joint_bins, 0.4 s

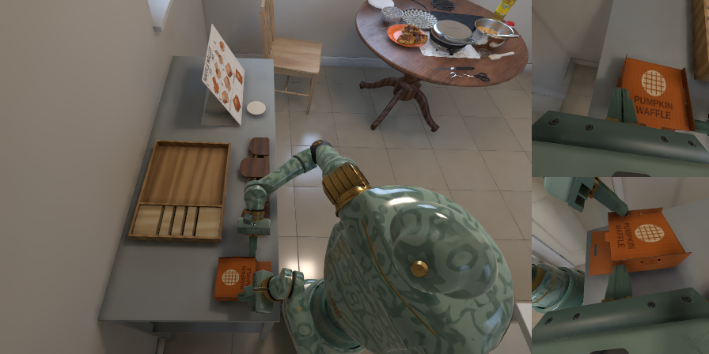R joints -29 48 14 122 -102 67 -87, 315 -266 54, 33 75 -57, 92 -40 0, 0. L joints 49 -4 -81 101 44 -113 -80, 396 -142 71, 59 -24 -77, -41 -91 -4, 1. Torso joints 353. Base. Camera 437 46 1049, -24 -50 -84, -92 38 4

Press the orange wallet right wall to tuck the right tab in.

117 135 133 143 104 129 150 0 129 128 128 129 129 127 129 0 127 128 128 128
